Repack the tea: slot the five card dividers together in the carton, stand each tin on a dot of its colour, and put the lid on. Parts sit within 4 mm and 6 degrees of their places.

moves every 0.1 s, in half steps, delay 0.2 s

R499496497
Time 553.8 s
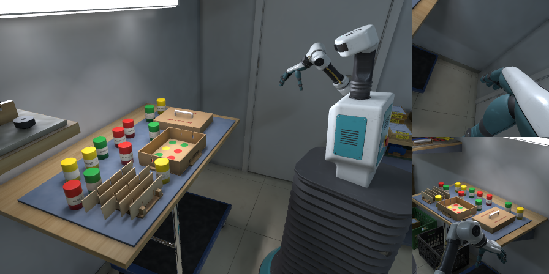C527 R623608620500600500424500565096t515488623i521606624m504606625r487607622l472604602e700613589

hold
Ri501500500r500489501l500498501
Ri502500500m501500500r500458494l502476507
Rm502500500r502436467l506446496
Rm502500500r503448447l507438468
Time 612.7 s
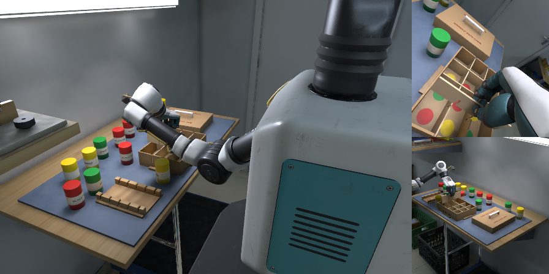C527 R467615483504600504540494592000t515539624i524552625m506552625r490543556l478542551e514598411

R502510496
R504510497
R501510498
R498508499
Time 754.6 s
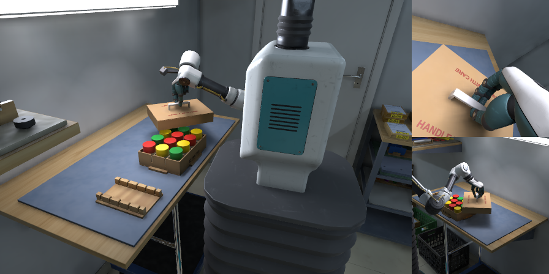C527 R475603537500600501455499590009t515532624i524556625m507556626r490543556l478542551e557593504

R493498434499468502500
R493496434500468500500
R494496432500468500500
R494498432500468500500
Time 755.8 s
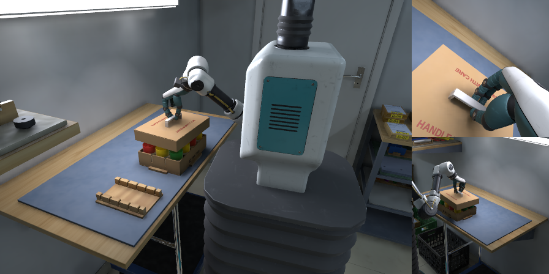C527 R473603500500600500411500545009t515532624i524556625m507556626r490543556l478542551e556606490

R497498496
R499498497500500500500
hold
hold
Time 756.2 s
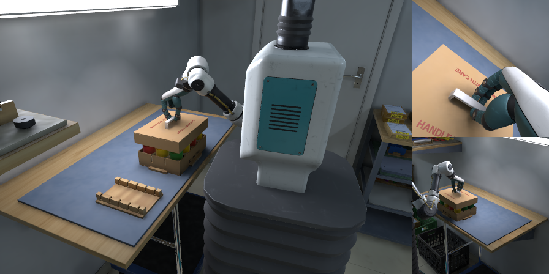C527 R473603497500600500408500540009t515532624i524556625m507556626r490543556l478542551e555607489

R498506490507498504500
R503516486513498505500
R505524482512498504500
R503524486507500504500
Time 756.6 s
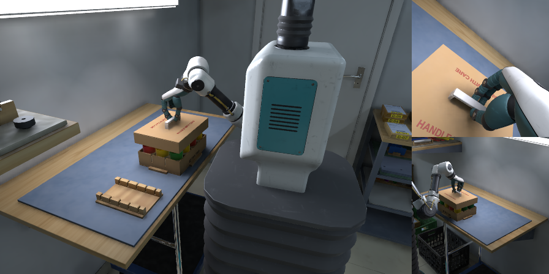C527 R473603497499600501408498540009t515532624i524556625m507556626r490543556l478542551e554609486

R502522492505500503500
R501518498
R498512504
R495506506
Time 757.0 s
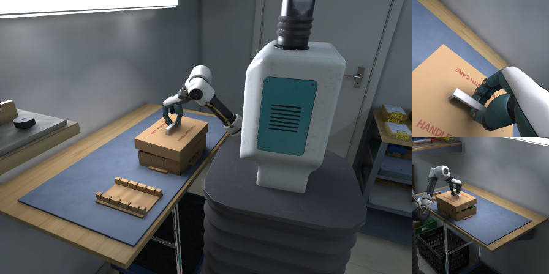C527 R473608495496600507408493539009t515532624i524556625m507556626r490543556l478542551e555616474

R495504504498500499500
R496508498
R497510496496500498500
R496512498495500497500
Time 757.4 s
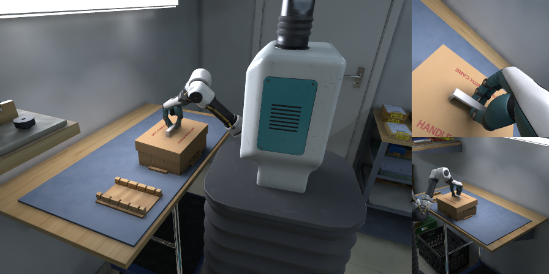C527 R473611496496600507408494539009t515532624i524556625m507556626r490543556l478542551e557615475

R496514503493500496500
R496514503491500495500
R497512501
R496508498
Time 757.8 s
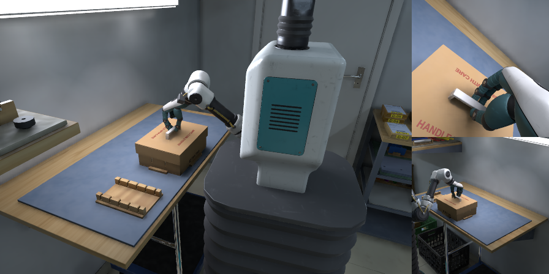C527 R473614497498600504408497539009t515532624i524556625m507556626r490543556l478542551e559614477

R497504496
hold
hold
hold
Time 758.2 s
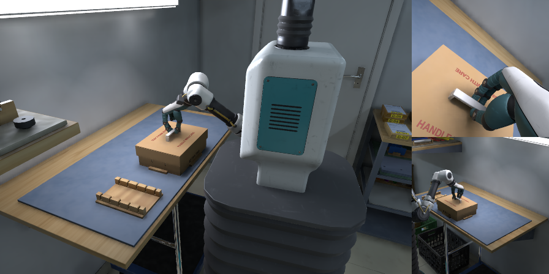C527 R472616497499600501408499539009t515532624i524556625m507556626r490543556l478542551e560613479

hold
hold
R497498496
R497500496
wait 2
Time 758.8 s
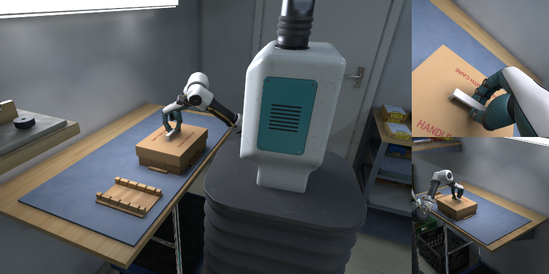C527 R472616497499600501408499539009t515532624i524556625m507556625r490543556l478542551e560614478

Rt501508498i499496499m499496498
R497502496t500499500i500499500m500499500
Rt500498500i500502500m500502500
R499500497t500496500i500504500m500504500
R499496497t500491499i501512499m500514499r500499502l500499501
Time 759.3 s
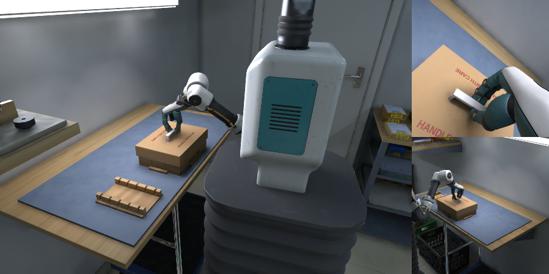C527 R472617497499600501408499539011t515530625i524556626m506556626r490543556l478542551e560614478

R498490499t500483500i500518500m500520500r500496503l501497503
R497476496t500489500i500516500m500516500r500499505l501498505
R497460496t500495500r500499504
R497442496r499501505l500500502
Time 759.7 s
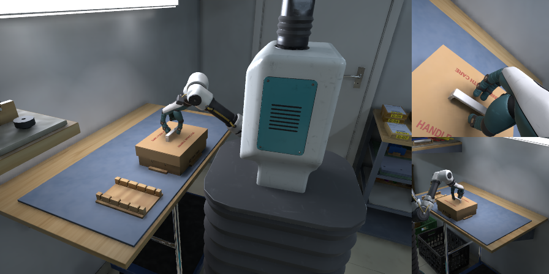C527 R472616497499600501408499539038t515518624i524571625m507572625r490541558l478540553e560614478

R498434499r500499505l500500503
R499442497
R499458497r500500502l500500503
R497478496r500500501
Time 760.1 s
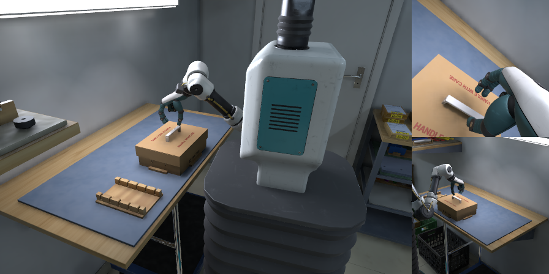C527 R472605497499600501408499539045t515517624i524577626m506577625r490540564l478539557e555610484

hold
hold
hold
hold
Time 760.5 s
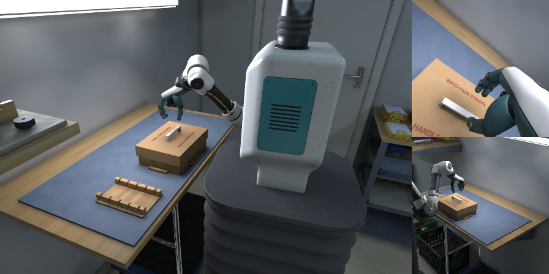C527 R472601497499600501408499539045t515517624i524577626m506577625r490540566l478539559e553608488

hold
hold
hold
hold
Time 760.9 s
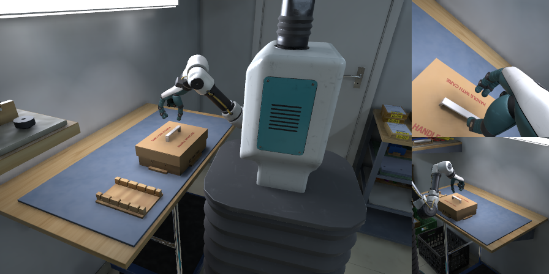C527 R472601497499600501408499539045t515517624i524577626m506577625r490540566l478539559e553608488

hold
hold
hold
hold
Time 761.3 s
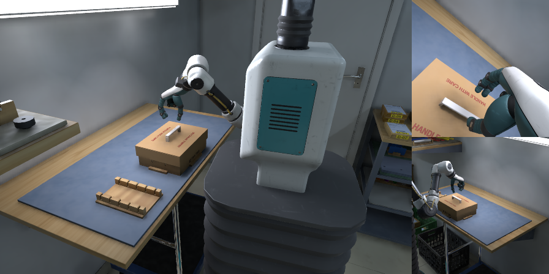C527 R472601497499600501408499539045t515517624i524577626m506577625r490540566l478539559e553608488

done
